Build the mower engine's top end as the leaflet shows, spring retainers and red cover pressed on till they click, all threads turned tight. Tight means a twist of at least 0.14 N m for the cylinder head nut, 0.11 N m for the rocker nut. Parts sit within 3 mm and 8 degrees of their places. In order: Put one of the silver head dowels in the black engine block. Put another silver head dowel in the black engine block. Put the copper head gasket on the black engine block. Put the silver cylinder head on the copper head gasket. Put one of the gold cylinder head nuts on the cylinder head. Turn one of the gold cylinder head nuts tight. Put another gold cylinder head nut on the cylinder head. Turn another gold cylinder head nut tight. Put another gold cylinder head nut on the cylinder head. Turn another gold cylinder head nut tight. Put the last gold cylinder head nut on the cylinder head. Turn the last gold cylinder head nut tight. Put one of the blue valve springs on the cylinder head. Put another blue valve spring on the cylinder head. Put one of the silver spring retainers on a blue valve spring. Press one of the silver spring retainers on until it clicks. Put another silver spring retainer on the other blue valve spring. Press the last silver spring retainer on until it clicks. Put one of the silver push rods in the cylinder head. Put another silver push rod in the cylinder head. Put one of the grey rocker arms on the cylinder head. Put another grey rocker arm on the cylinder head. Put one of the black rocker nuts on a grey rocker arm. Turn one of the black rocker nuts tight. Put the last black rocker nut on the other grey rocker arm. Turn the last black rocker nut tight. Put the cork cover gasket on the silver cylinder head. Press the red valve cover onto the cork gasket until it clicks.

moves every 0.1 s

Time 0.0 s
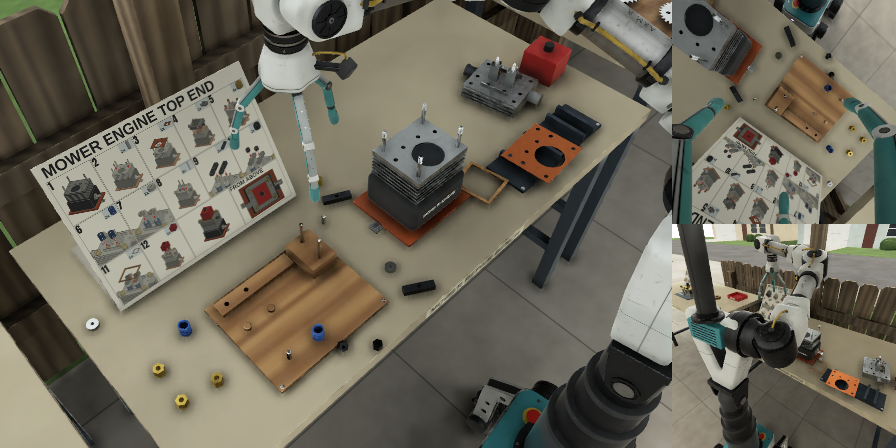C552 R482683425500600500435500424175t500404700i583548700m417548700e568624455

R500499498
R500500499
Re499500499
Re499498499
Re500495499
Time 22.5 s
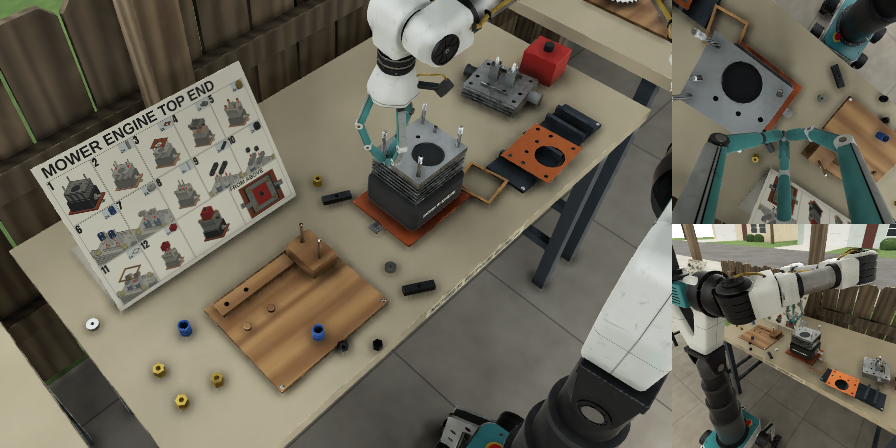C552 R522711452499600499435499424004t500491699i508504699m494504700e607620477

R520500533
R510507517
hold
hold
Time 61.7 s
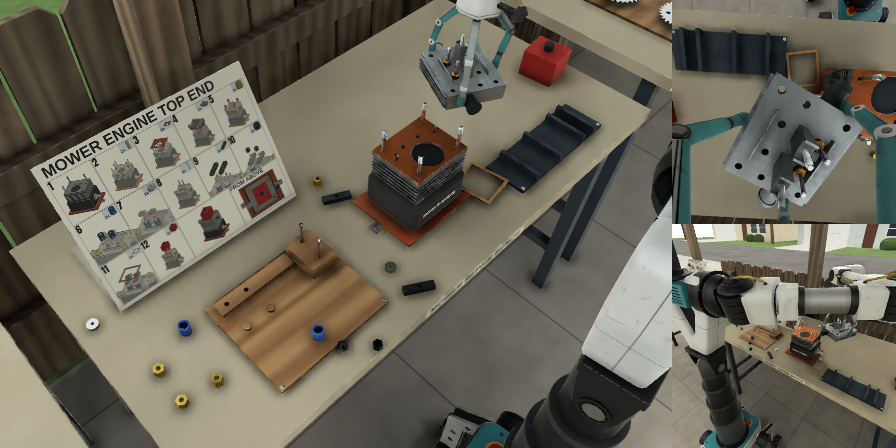C552 R563708503500600500405500468138t500443699i573542700m427542700e651628474

R486481479499471500500
R487483479500471500500
R487484480500471501500
R487485480500471501500i444460498m556460498e492496502
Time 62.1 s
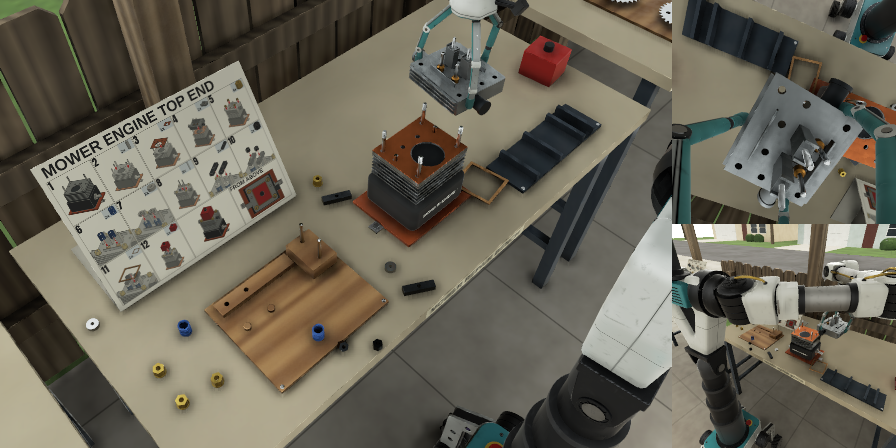C552 R559704497500600500420500440138t500443699i573542700m427542700e648627475

R487486480499471501500e491494502
R487487480500471500500e491494502
R487489480500471500500e490494502
R487490479500471500500
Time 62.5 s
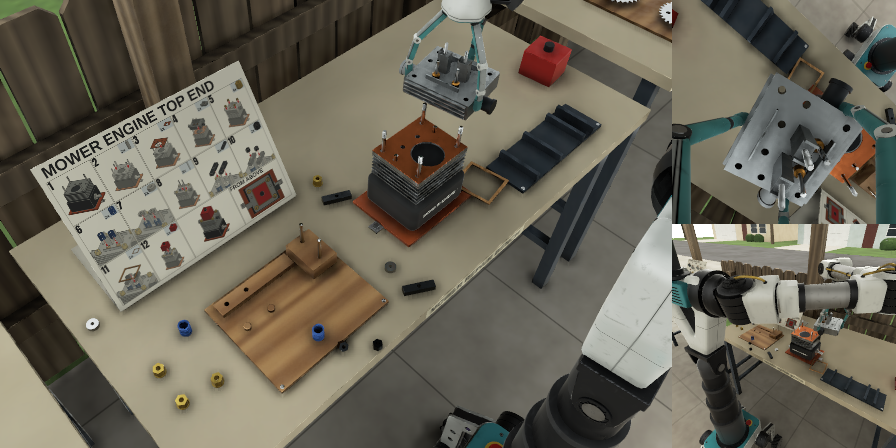C552 R555702491501600500442500418138t500442699i573542700m426542700e645625475

R487491480499471501500i445460499
R486491480499471501500
R487493480499471501500
R487494480500471500500
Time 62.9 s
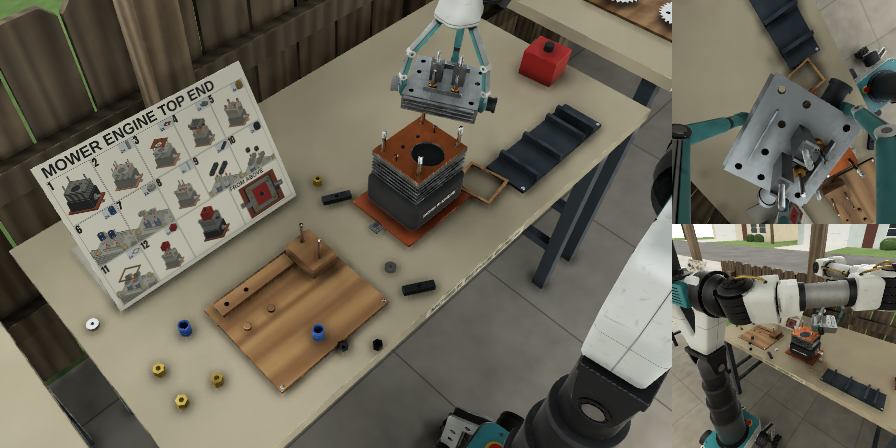C552 R550702486500600500470500404138t500442699i573542700m427542700e642624476

R487494480500471500500
R487494480500472500500
R491494485499479500500i446460499m555461499
R495494490
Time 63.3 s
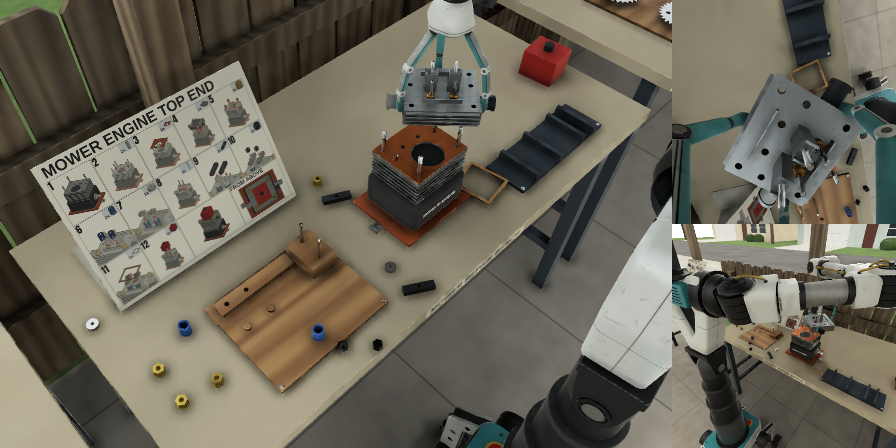C552 R547702481501600500498500400138t500442699i573542700m427542700e638624477

hold
hold
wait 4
R501495498
Re503497499
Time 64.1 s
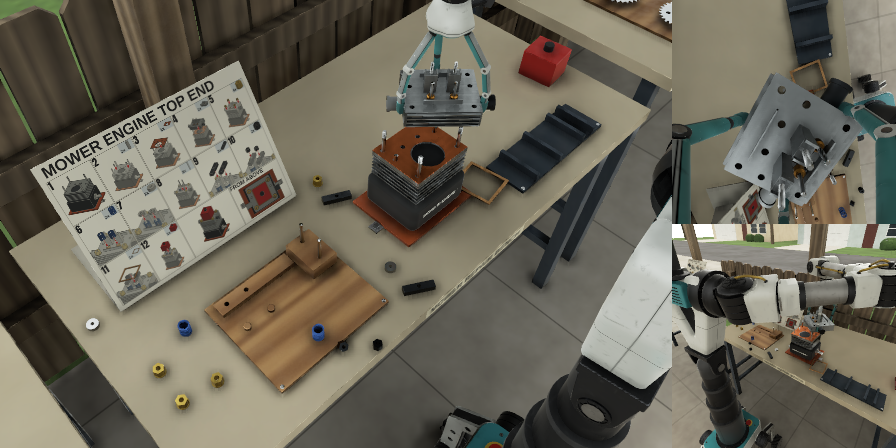C552 R547702480501600499500499400138t500442699i573542700m427542700e638624477

hold
hold
Ri447460499m554461499
hold
hold
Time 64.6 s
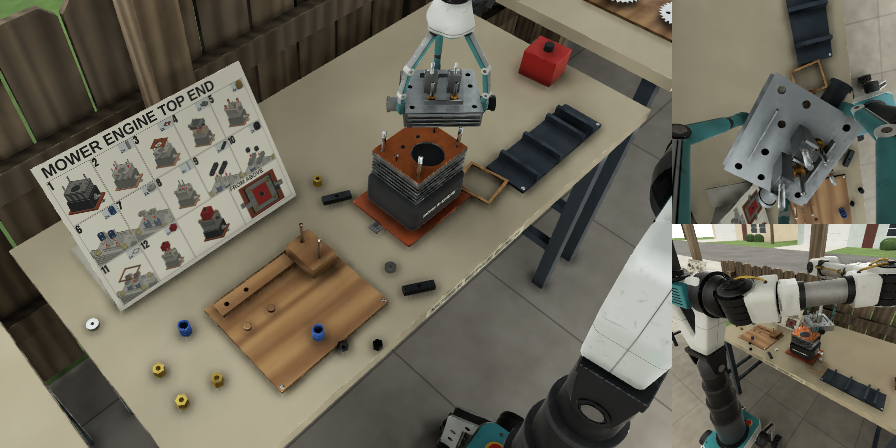C552 R547702480501600499500499400138t500442699i573542700m427542700e638624477

R496494493500491500500
R492494487500482500500
R488494482500475500500
R487494480500472500500
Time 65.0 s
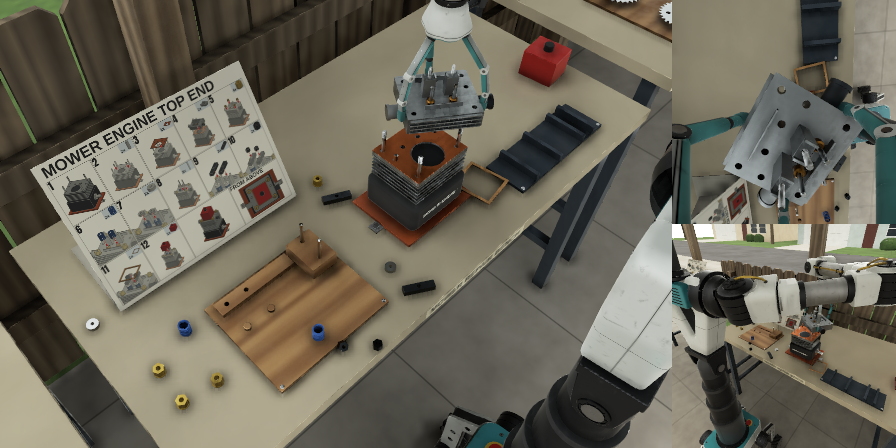C552 R544702477501600500518500402138t500442699i573542700m427542700e636624477

R487494480500471500500
R487494480499471501500i448460499m553461499
R487495480499471501500e488497501
R487495480499471500500e488496501
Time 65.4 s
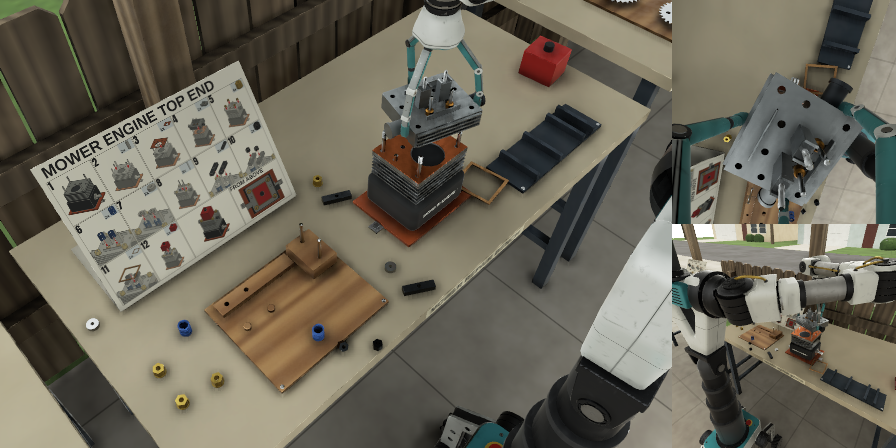C552 R540702472500600499547499412138t500442699i573542700m427542700e632623478

R488497482500473500500e487497501
R490499484500477500500e489499501
R493499488500484500500
hold
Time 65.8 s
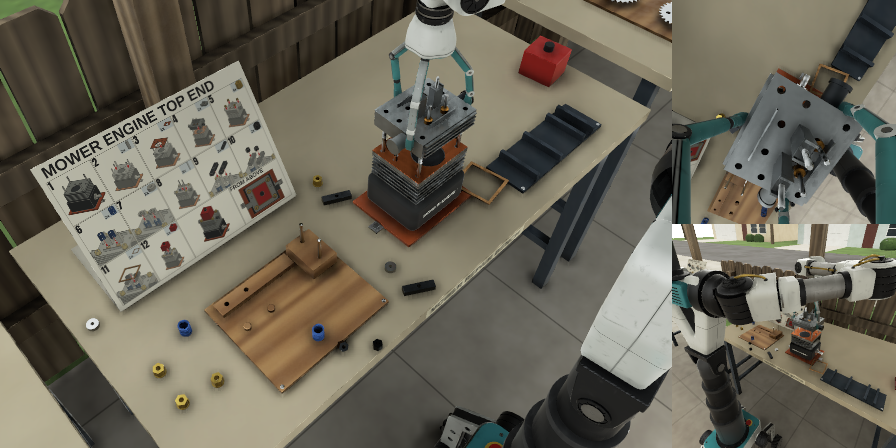C552 R537703468501600500567499426138t500442699i573542700m427542700e628623478

hold
R500495497m552461499
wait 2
R501498497
R501502497
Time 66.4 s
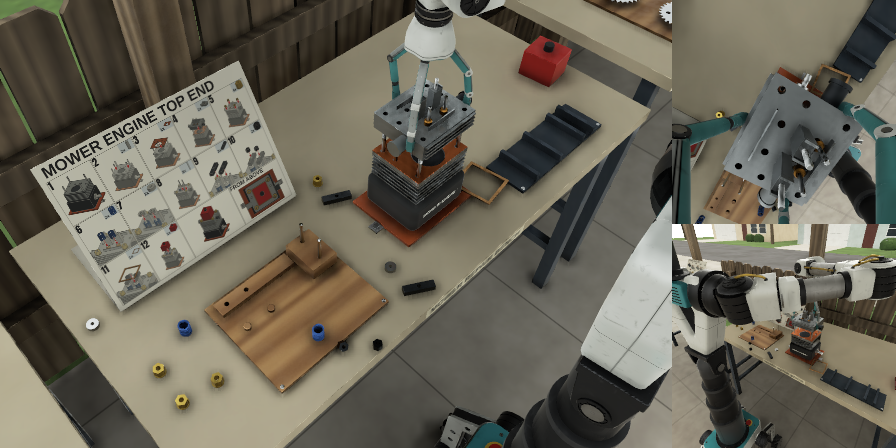C552 R537703467500600500568500427138t500442699i573542700m427542700e627623478

R501505497
R500505497
R500502498
hold
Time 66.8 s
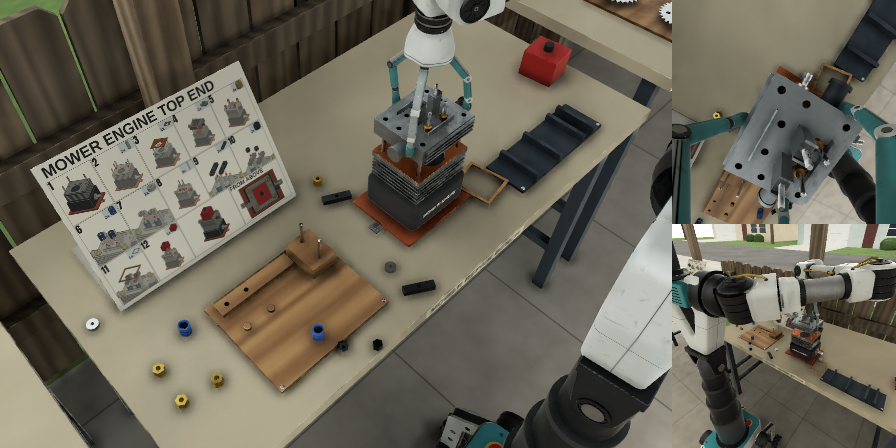C552 R537707467500600500568499427138t500442699i573542700m427542700e627624478

Ri449460499m551461499
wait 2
R500497498
R500500498
R500503498
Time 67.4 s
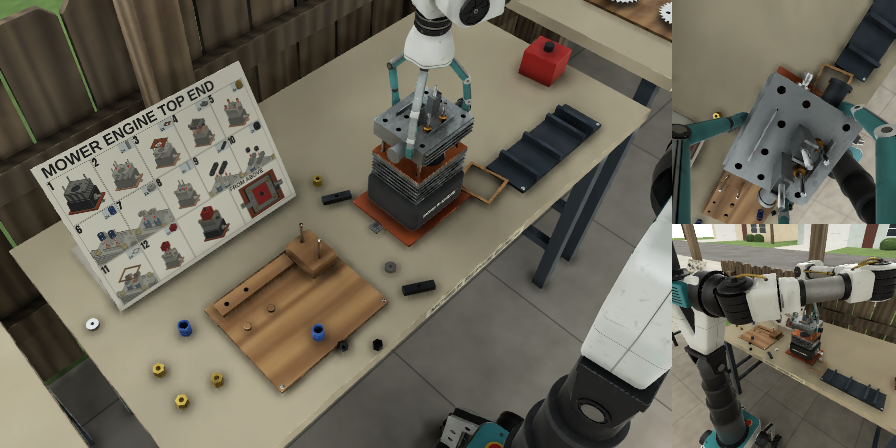C552 R537707467500600500568500427138t500442699i573542700m427542700e627625478

R501505498
R501505498
R501505497
R500504498
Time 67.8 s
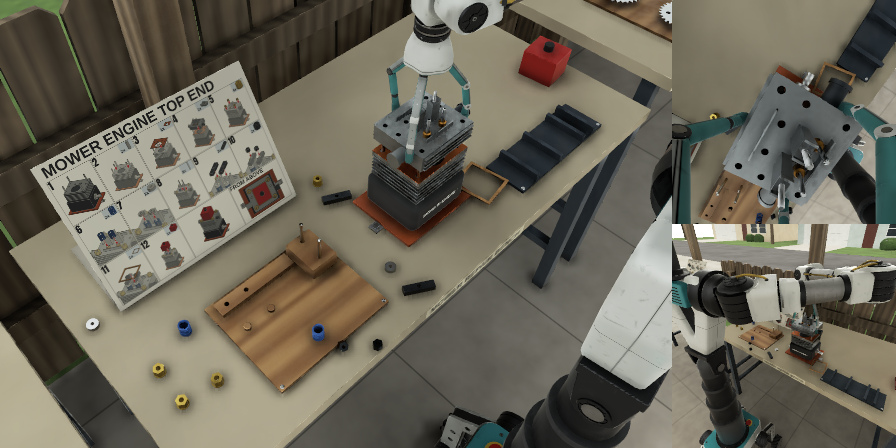C552 R537711467500600500568499427138t500442699i573542700m427542700e627626478

R500504497t500547493i450461499m550461499
R500504498
R500505498
R501505498
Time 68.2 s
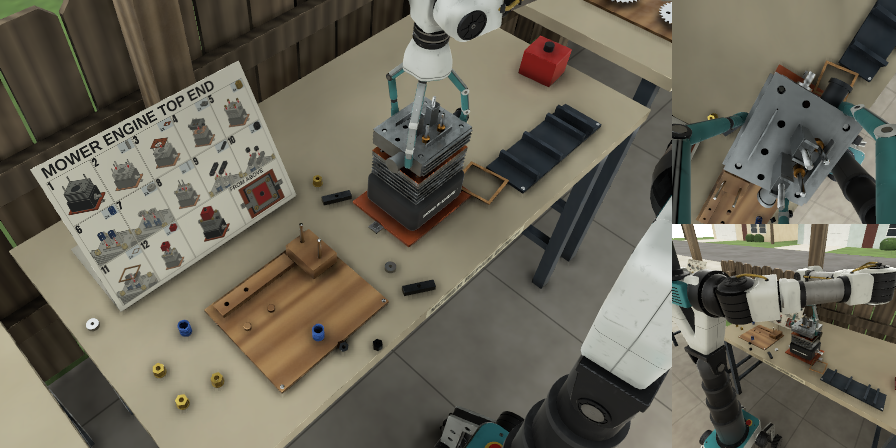C552 R537714467500600500568499427138t500442699i573542700m427542700e627627478

R500505498
R500505498
R500504498
R500502498
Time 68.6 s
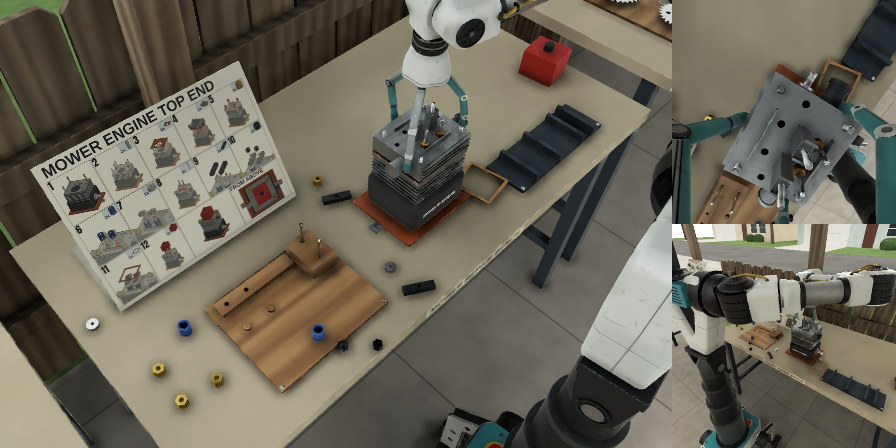C552 R537717467500600500568499427138t500442699i573542700m427542700e626629479

R501503498t500536496i462472502m538472502
Rt500512500i487490503m512490503
Rt500499500i501500500m499500500
Rt500499500i501500500m499500500
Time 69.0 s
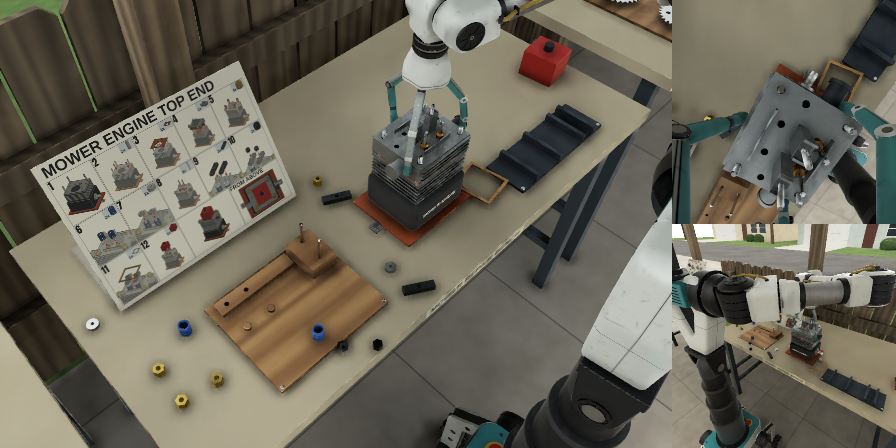C552 R537718467500600500568500427142t500440699i575543700m425543700e626629479

Rt500499500i501501500m499501500
R500499498t500499500i502501500m498501500
Rt500494500i505503500m495503500
Rt500482500i508505500m492505500
Rt500472500i506504500m494504500
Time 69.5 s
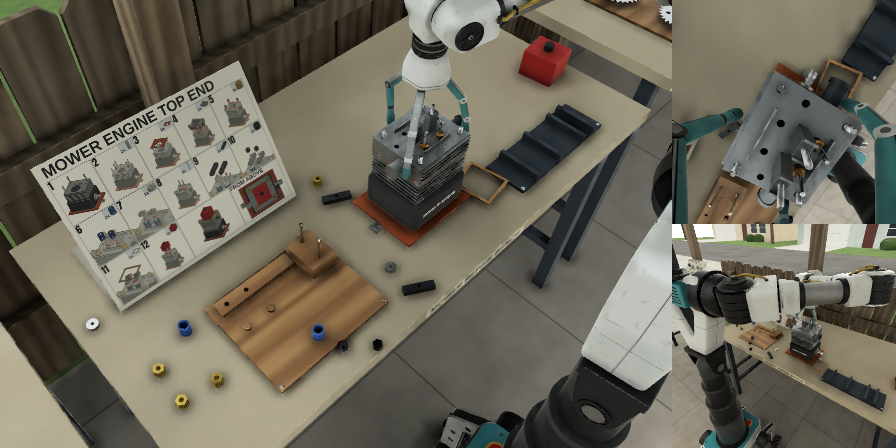C552 R537718467501600499568499427164t500426699i583548700m417547699e626629479

Rt500475500
Rt500487500
hold
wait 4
R500484499e505492499
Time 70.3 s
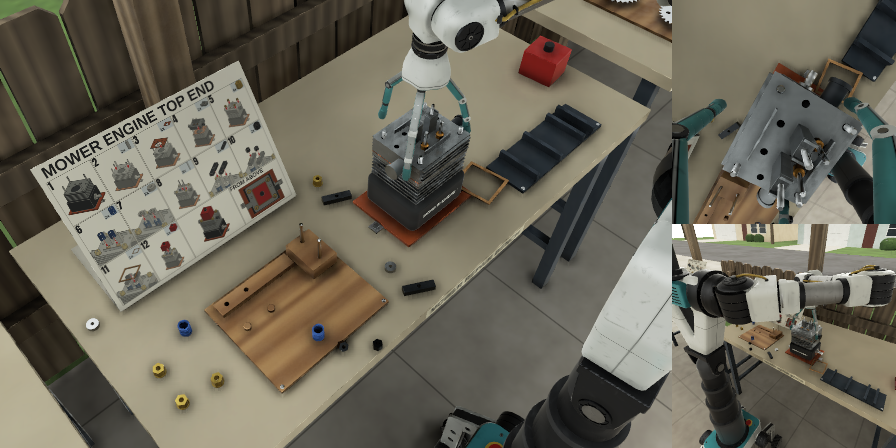C552 R537718467501600499568499427175t500407699i584548700m416548700e626629479

R500468499i499499500m502499500
R500452498i498499500m503498500
R499444498i497498500m503498500
R492443500500499500500
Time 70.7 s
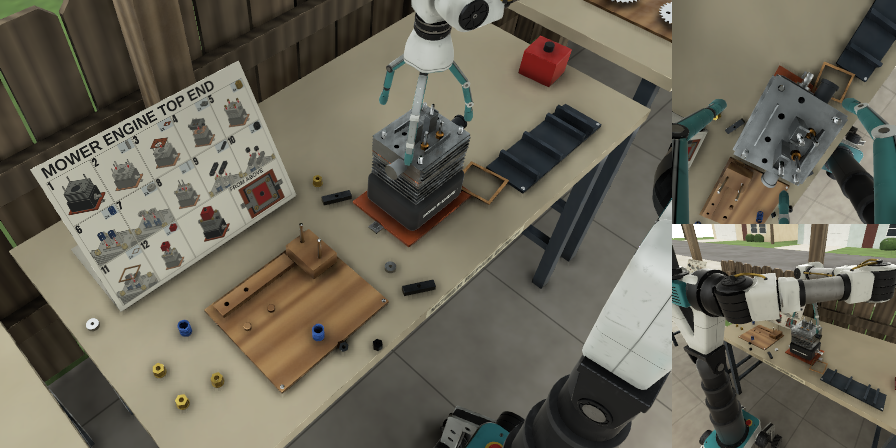C552 R537707467500600500568500427174t500407699i582547700m419546700e627625478

R481448503t500504501m502499500e486479498
R461470506500497500500t500510501i495497500m506497500e466485499
R444495510500496500500t500513501i491495500m510494500e446492498
R435521512500495500500t500511500i491495500m510495500
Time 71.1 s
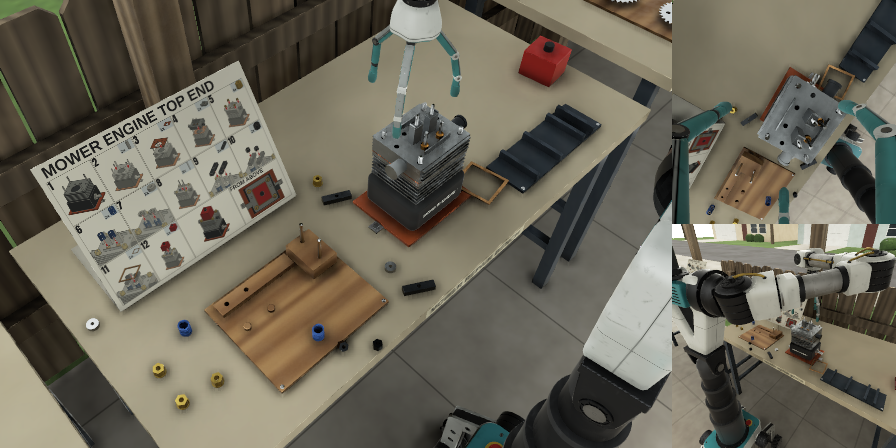C552 R528695469500600499570500428158t500417700i575543700m426543700e619619478

R434539513501495500500t500510499i491495499m509495499
R438551512501496500500t500510499i491495499m509495499
R443558511501496501500t500511500i491495500m510494500
R449565509501497501500t500513500i490494500m511493500e448534490
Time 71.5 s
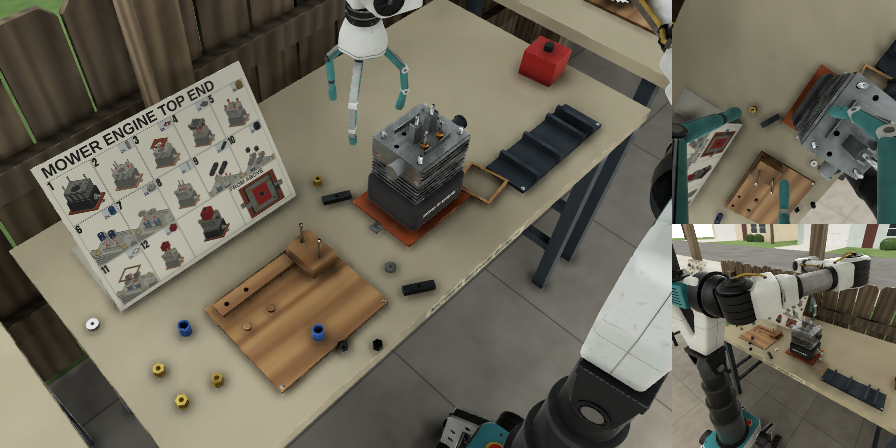C552 R508709473501600499573498432130t500430699i563537699m438536699e598625476

R455570508501497501500t500513500i489494500m511493500e454537488
R462574507501497501500t500512500i490494500m511494500e457538486
R467575506t500512500i490494500m511494500e459540484
R472569505501498502500t500512500i489494500m511494500
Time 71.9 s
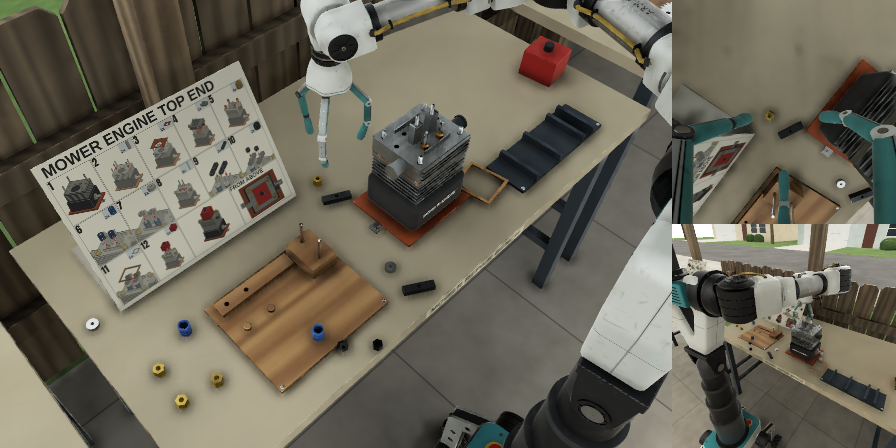C552 R494731475501600499575498434099t500447699i551529700m452528699e583636471

R478558504502498502500t500512500i490494500m511494500
R486538502t500512500i490494500m510494500
R493520501t500512500i490494500m510494500
R497507500t500512500i490494500m510494500
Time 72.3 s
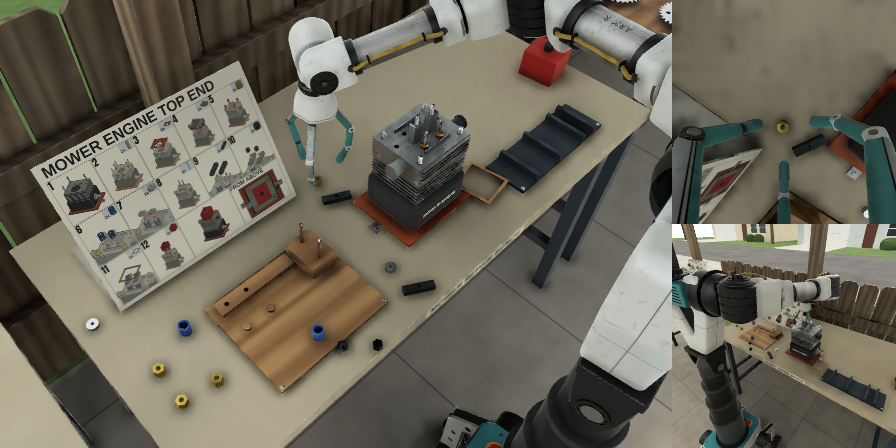C552 R489746477500600500576500435068t500463699i538522700m465520699e576644468

Rt500512500i490494500m510494500
R500500499500500500500t500511500i490494500m510494500
Rt500505500i489494500m509495500
Rt500503500i491495500m504498500
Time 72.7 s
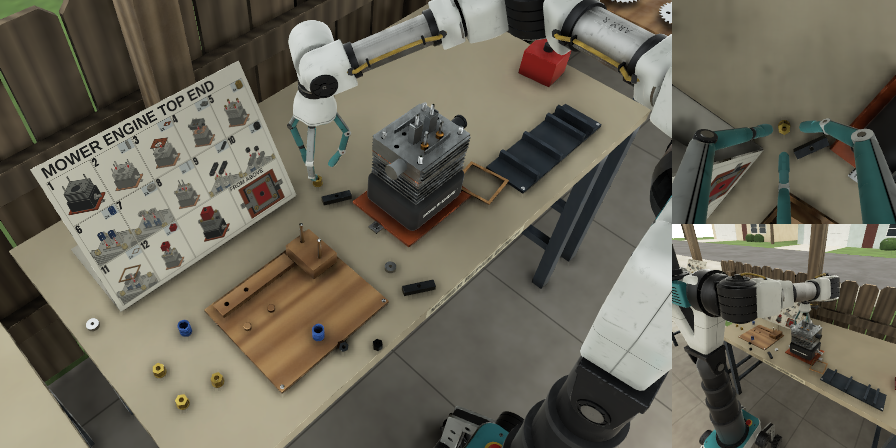C552 R488747477500600500576500435040t500476699i525514700m478513699e576645467

Ri495498500m503498500
Rt500504499i497498499m504498499
Rt500512497i488493496m514492496
R500499499500502500500t500500501i499499500m500500501
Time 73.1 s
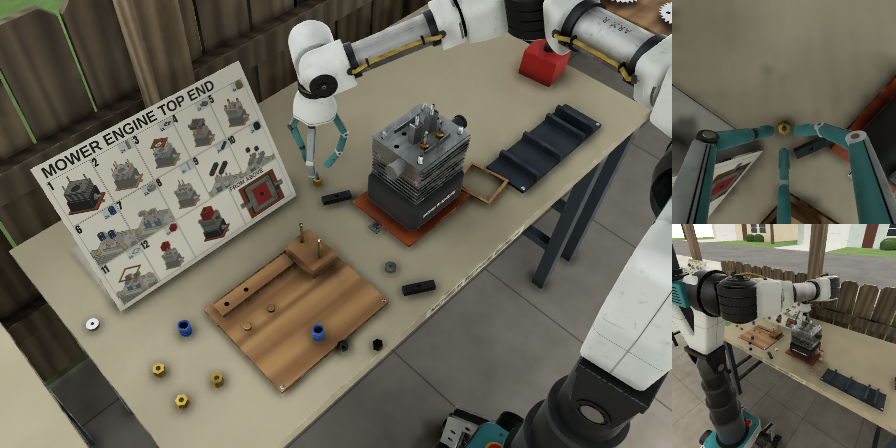C552 R488747477500600500576500435025t500481698i517510698m484509698e576645467

R500504499500513500500t500496501i502501501m496502501
R500510499500525500500
R501515499500535500500
R501519499501539500500e495511496
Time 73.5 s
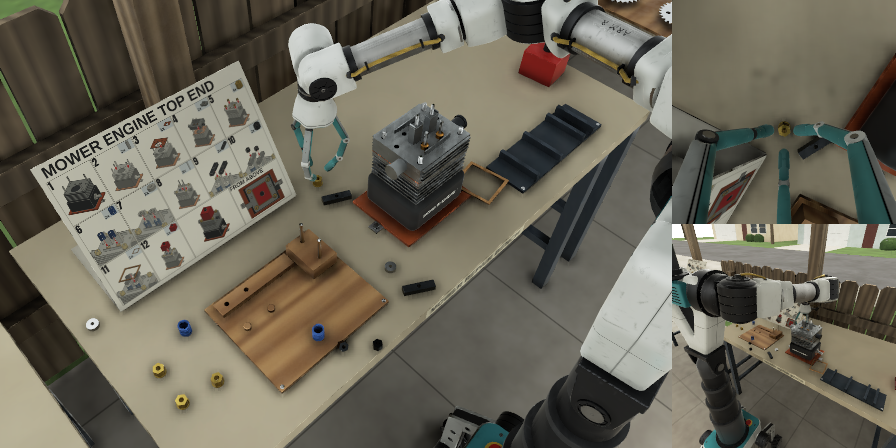C552 R488750477500600500562500422032t500478699i519511699m480511699e575647467

R501521498501531500500
R500521498501520500500
R500516498500509500500
Rt500502500i498499500m502499500
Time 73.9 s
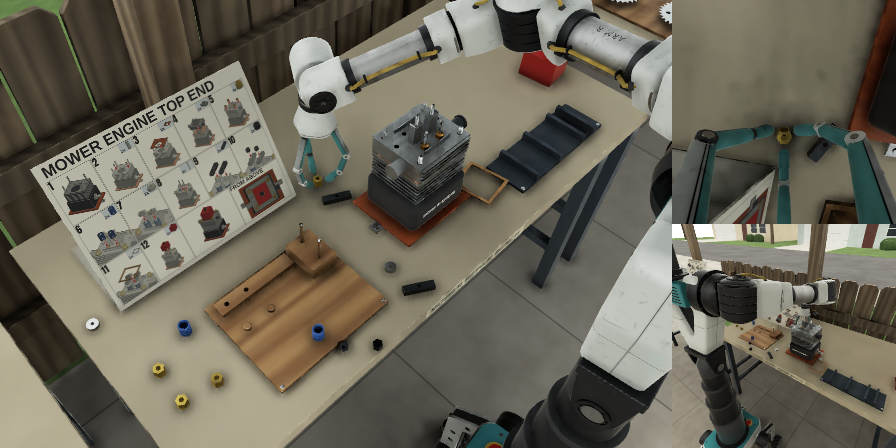C552 R488756477500600500538500408032t500477699i519511699m480511699e574650466

Rt500508500i493496500m507496500
Rt500503500i499499500m502499500
Rt500505498i494497498m506497498
Rt500502500i499499500m501499500
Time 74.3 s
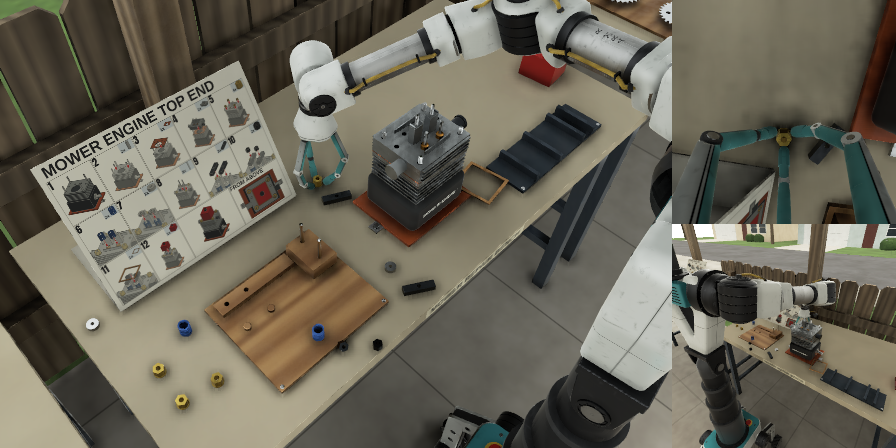C552 R488757477500600500538500407022t500483699i515509699m485509699e574651465

Rt500503501i497498501m503498501
Rt500502501i498499501
Rt500504500i496498500m503498500
Rt500503499i496498499m504498499
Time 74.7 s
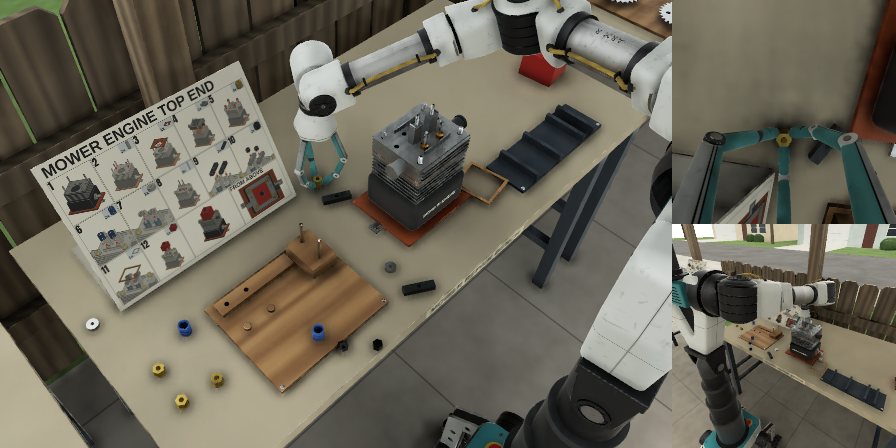C552 R488757477500600500538500407016t500486700i513507700m487507700e574651465

Rt500507497i491495496m509495496
R500497499t500508496i489493495m511494495
R500488499t500508497
R500479499
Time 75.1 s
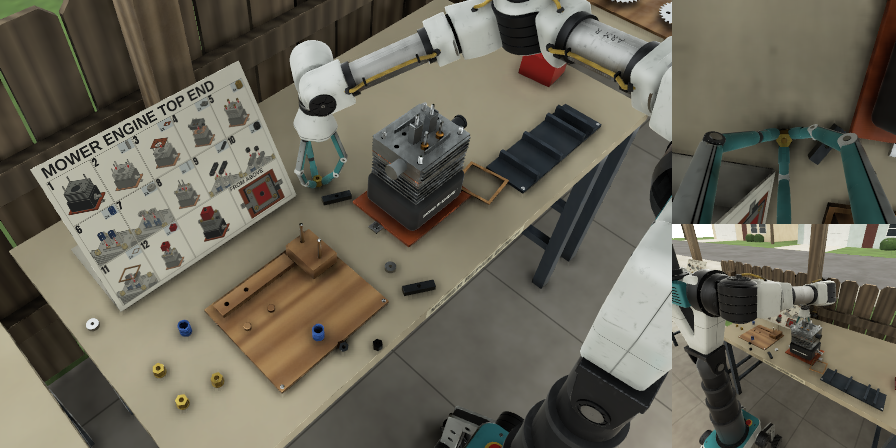C552 R488757477500600500538500407014t500487698i511507699m488507699e574651465

R500479499
R501486498
hold
hold
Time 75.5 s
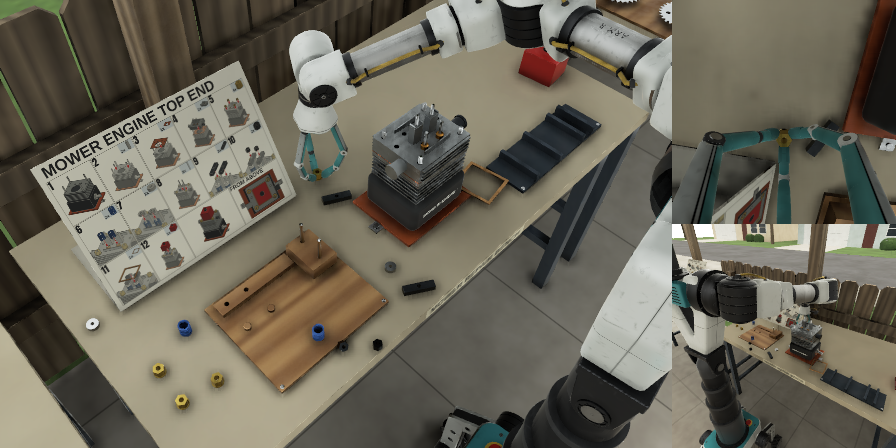C552 R488752477500600500538500407014t500487698i512507699m488507699e575648467

hold
hold
R510485500500494500500
R521471501500487500500
R534453503500479500500e540471521
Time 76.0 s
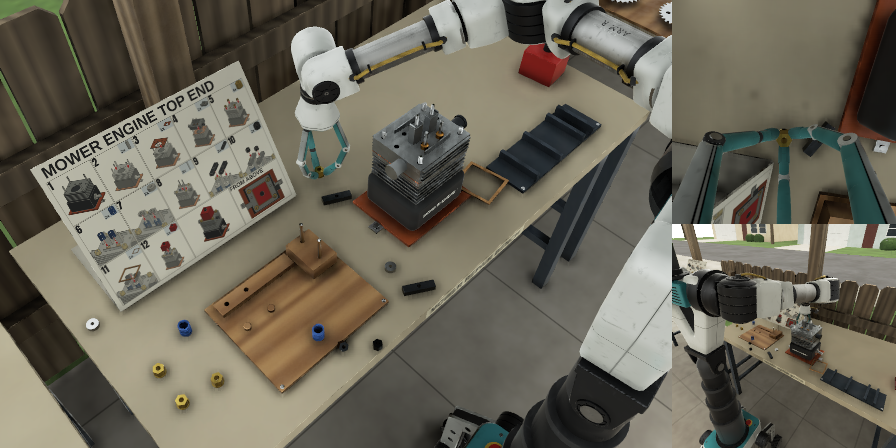C552 R490749477500600500542500409014t500487698i512507699m488507699e578646468

R543442503500474500500e548463522
R548434503500470500500
R551432503500468500500t500509498i488493495m511493496
R553432503500467499500t500510497i486492494m513493495
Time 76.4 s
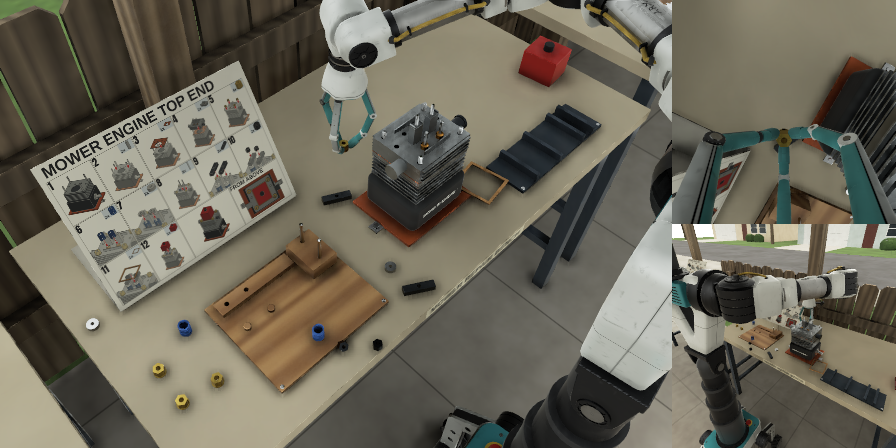C552 R504731479499600501567501426014t500487699i511506699m488507699e594635475

R555433504500466499500t500511497i485491494m514492495
R558437504500463499500
R563442505500461499500e564479504
R566451505500459499500e567482500
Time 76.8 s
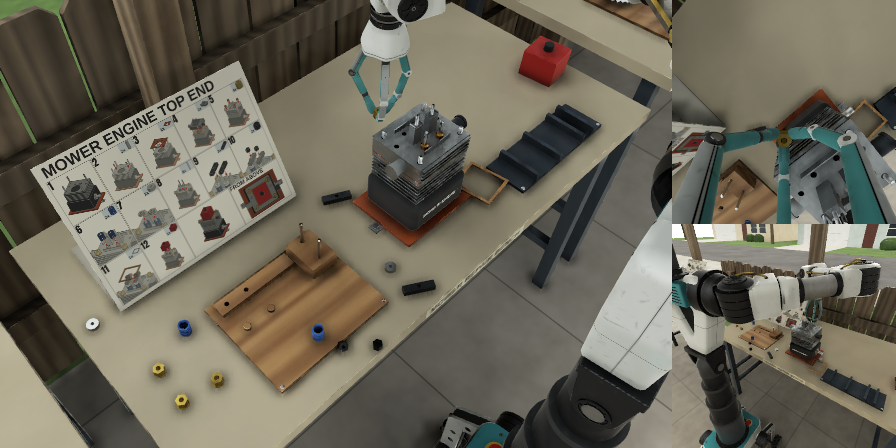C552 R522711481499600501590501456013t500487699i511506699m488507699e614627478

R565462505500460499500
R552484503500467499500
R535503502500477499500
R518511500
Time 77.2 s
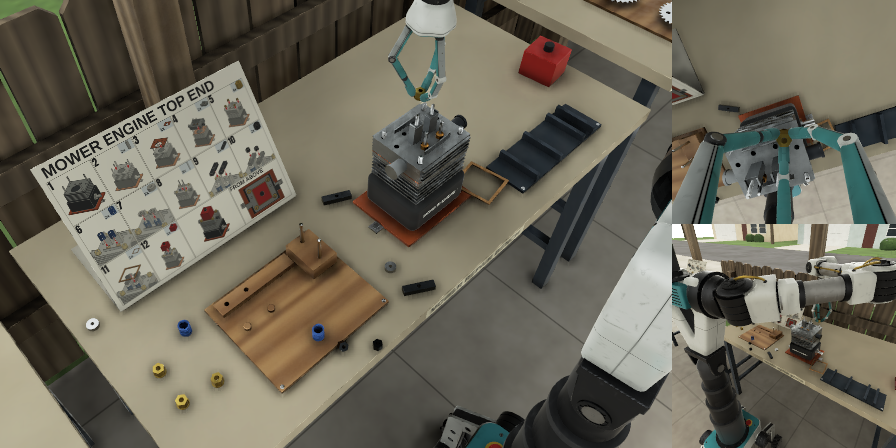C552 R539703483499600501600501492013t500487699i511506699m488507699e631625478

hold
R502503498500498499500
hold
hold
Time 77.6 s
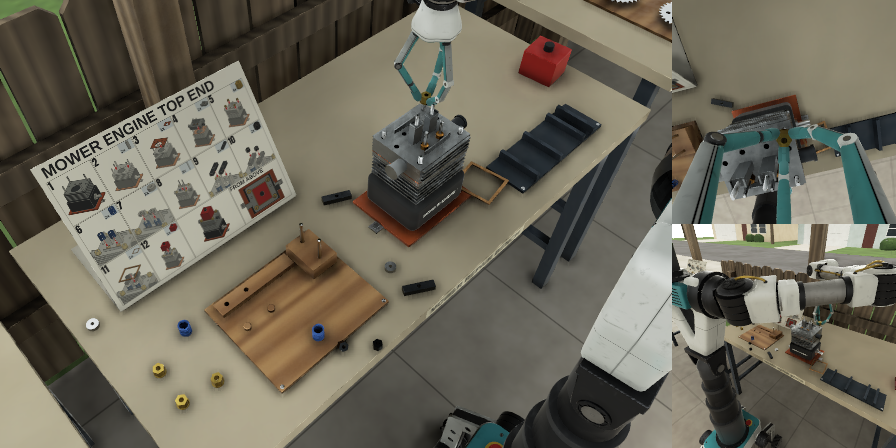C552 R541706483500600501600500497013t500487699i511506699m488507699e633626478

hold
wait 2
R500500499
R500502500
R500505500
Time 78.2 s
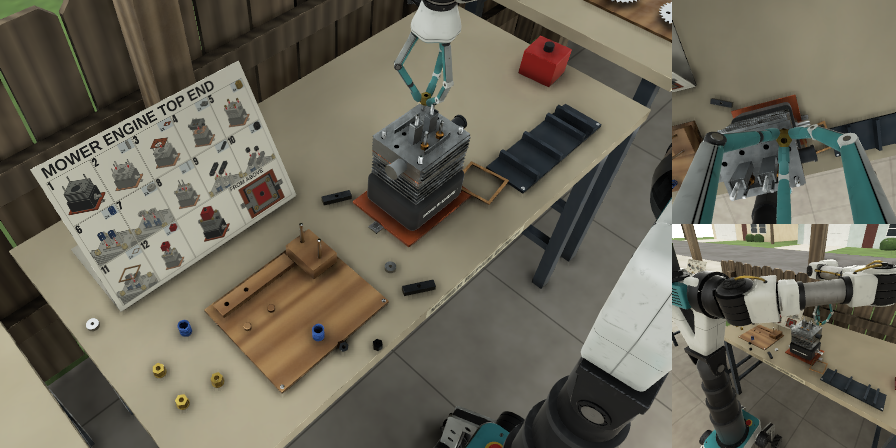C552 R541706483500600501600500497013t500487699i511506699m488507699e633626478

R500506499
hold
hold
hold
hold
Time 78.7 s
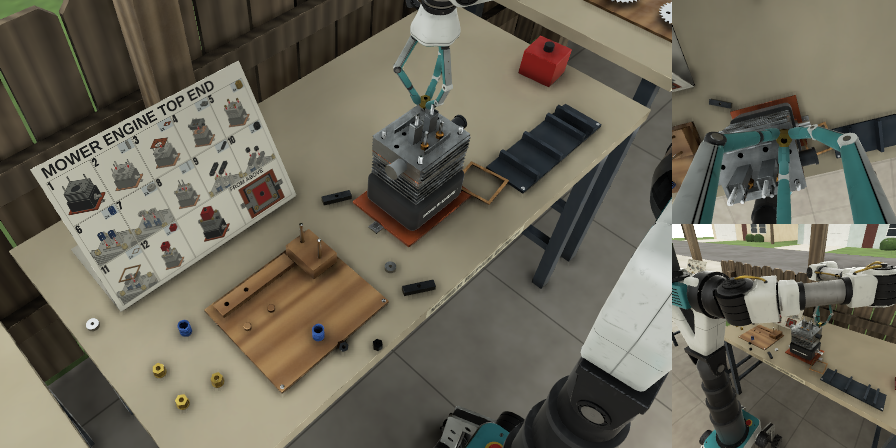C552 R541708483500600501600500497013t500487699i511506699m488507699e633627478

R500504498
R500507499499503500500
R500508500494519499500
R500505502488538497500e495503501
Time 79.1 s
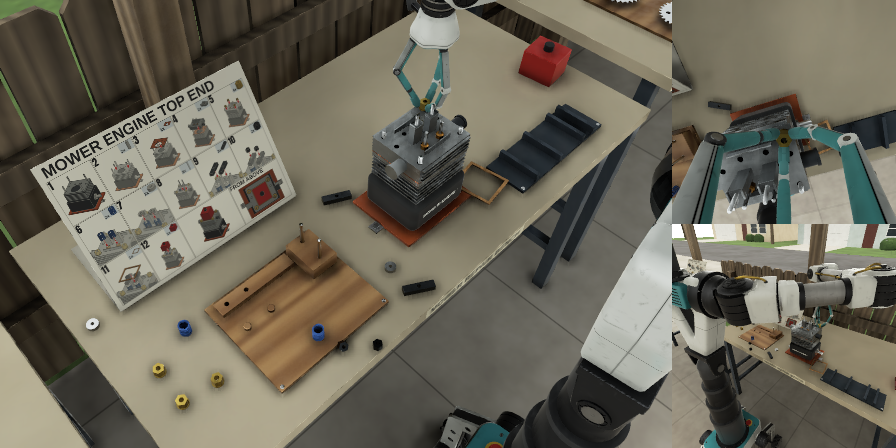C552 R541710483500600498599499488013t500487699i511506699m489507699e632627478

R500502503484554495500e493501501
R500501503483562492500
R500501502488568490500
R501500500493573487500e496496500
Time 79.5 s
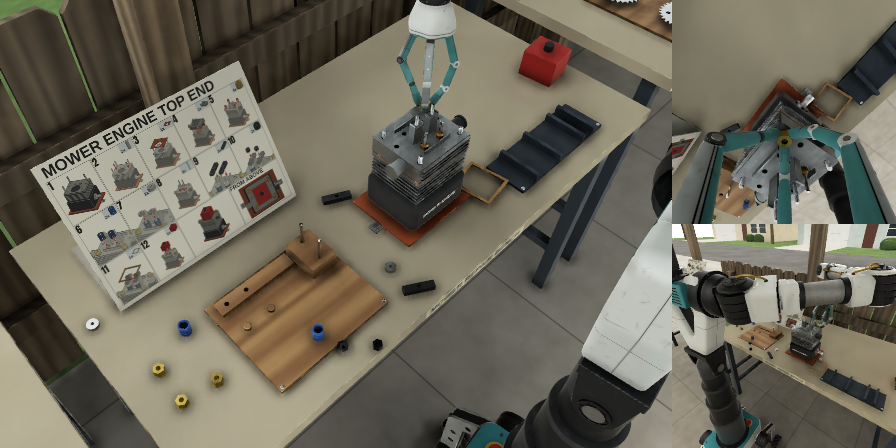C552 R541710484501598481571486431013t500488699i511506699m489508699e630627478

R501500499497577485500i485492494m514490493
R500500498499579484500
R500500498500579483500e497495500
R500499498500579483500
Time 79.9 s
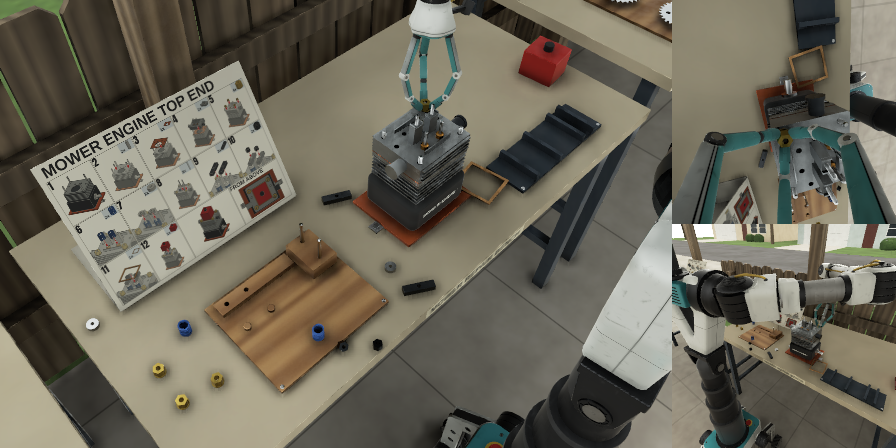C552 R541710484501598479494479402013t500488698i512507699m489508699e630626478

R500499498500580483500e499491499
R500499498501580483500
R500499498501580483500t500509497i483493493m512490494
R500499498500579483500e499493499
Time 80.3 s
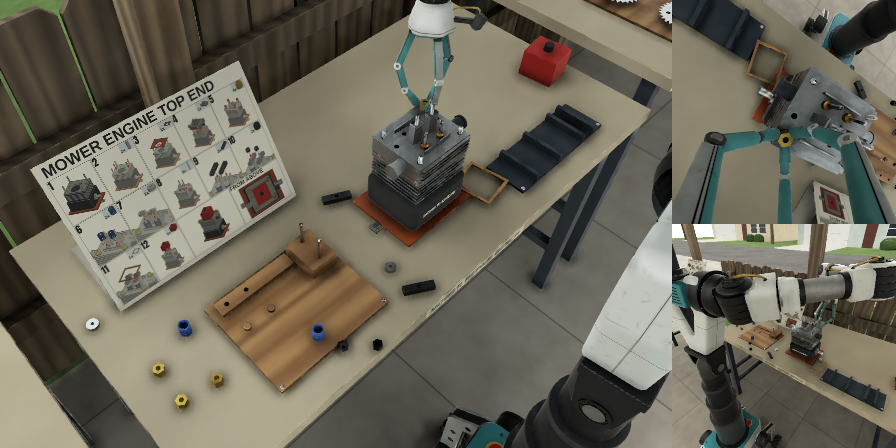C552 R541711484501598480420489441013t500488699i512506699m490507698e629623478

R500499498500580483500
R500499498500580483500
R500498498500580483500t500510497i482493493m511490496e499493499
R500498498501580483500
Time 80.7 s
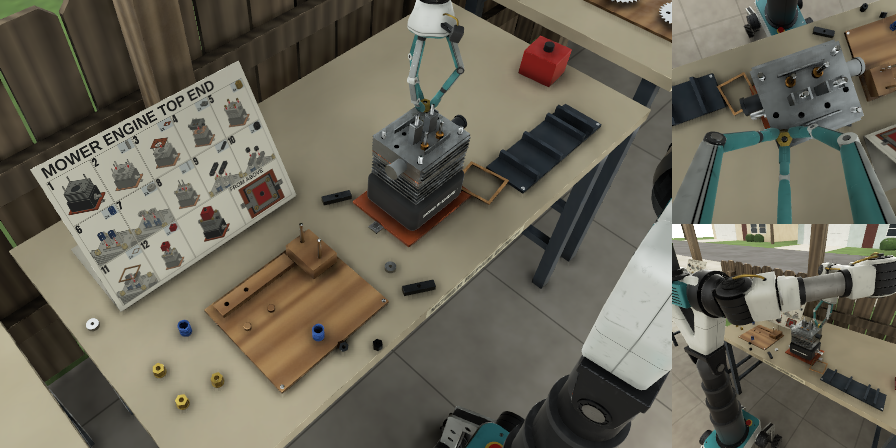C552 R541711483501598479403506522013t500487699i512506699m489507698e628621478

R500498498501579483500e497491499
R500499498501579483500t500510497i484495494m510491497
R500499498500579483500t500511496i483494493m511490496e496492499
R500499498500580483500t500510496i486495494m510492496
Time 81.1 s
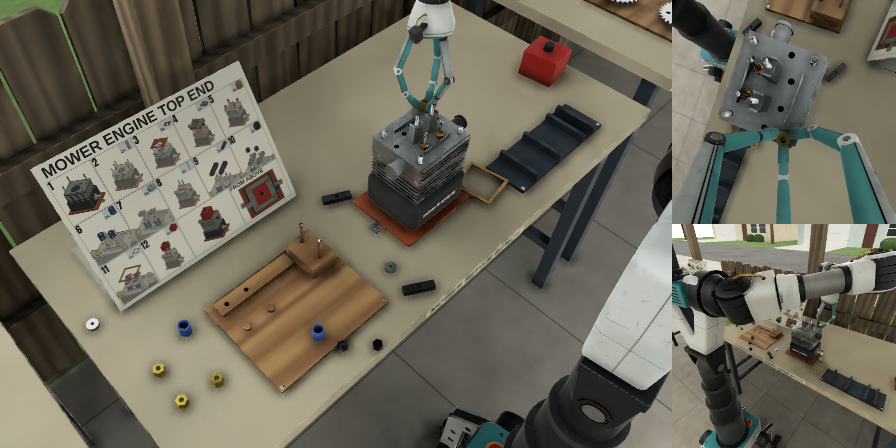C552 R541711483501598479454519587013t500486699i511506699m488506698e628618477

R500498499500580483500t500512496i485494494m513491496e497490498
R501498499501580483500
R501498498501580483500i486493495e497489498
R501498498501580483500m514492495
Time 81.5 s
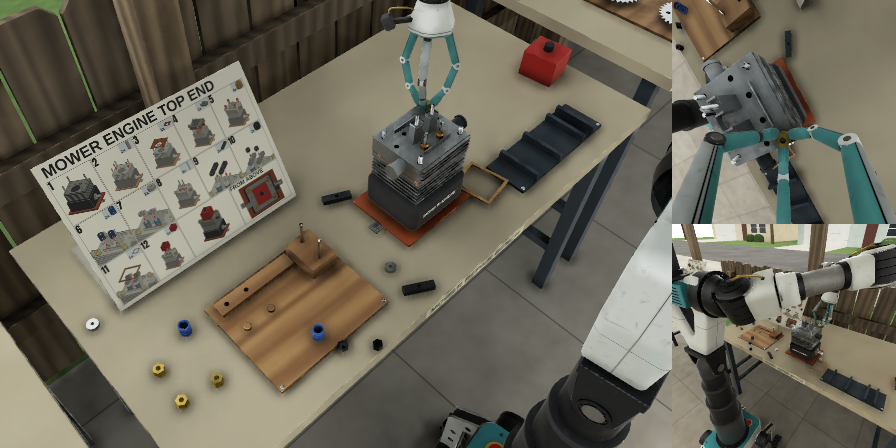C552 R541711483501598479539519590013t500487699i511506698m488506699e627615477

R500498498501580483500e495489498
R500498498501576484500t500509497i489495496m510493496
R500498498501556488500t500503499i496498499m503497499
R500498498500533493500t500499500i500501500m500499500
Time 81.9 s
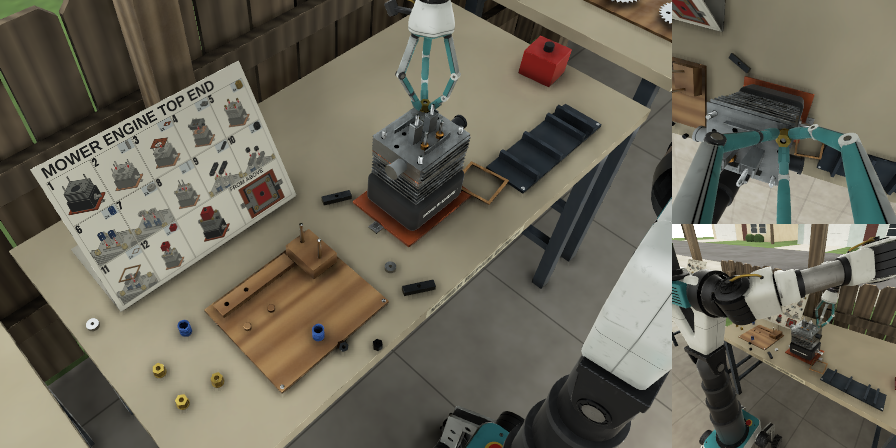C552 R541710483501598479592507540015t500487699i511507698m487507700e626611476

Rt500498500i501501500m499500500
Rt500498500i501501500m498500499
Rt500497500i501501500m498501499
Rt500495500i504502500m495502500
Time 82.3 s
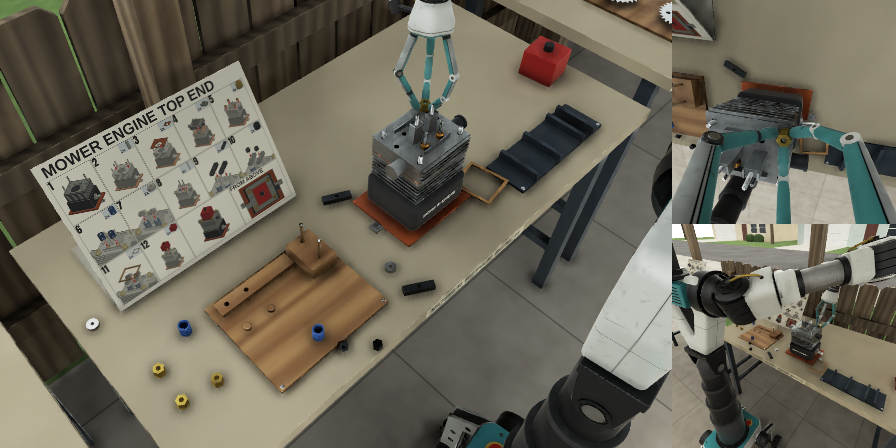C552 R541710483501598479594506533020t500483699i514508699m485508699e625611476

Ri505503500m496503500
Rt500497500i503502500
Ri502501501
hold
R501496499498500500500
R501493500497500500500
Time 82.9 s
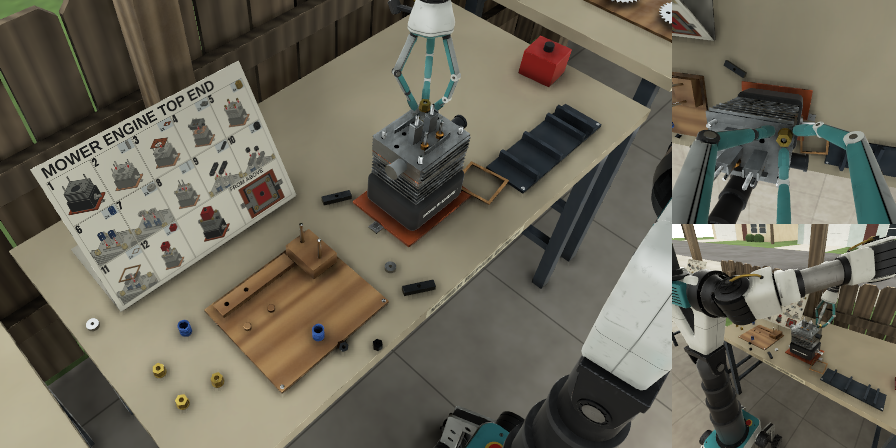C552 R541710483501598479594506533029t500479699i518510699m482510699e625611476

R500493500497500500500e498499500
R500495499e497499500
R500497499499500500500e498499500
R500498498
